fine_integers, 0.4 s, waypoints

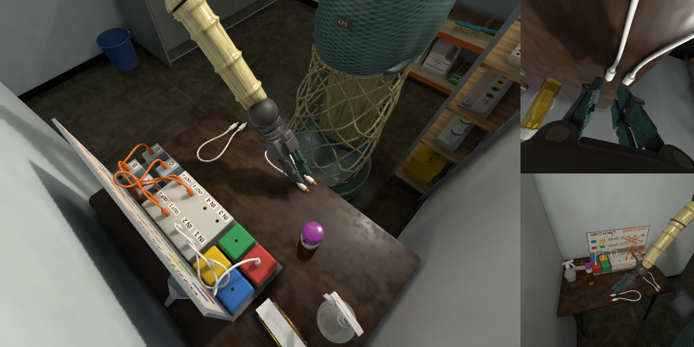R 561 134 66, 7 70 -71, -100 9 0, 27. Base. Camera 951 336 801, -36 -35 -86, -65 76 -4
56146,13397,6606,-16675,18304,6888,2677,0,0,0

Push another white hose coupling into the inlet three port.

56439,14981,2942,-16888,18126,7028,2677,-2,0,-5
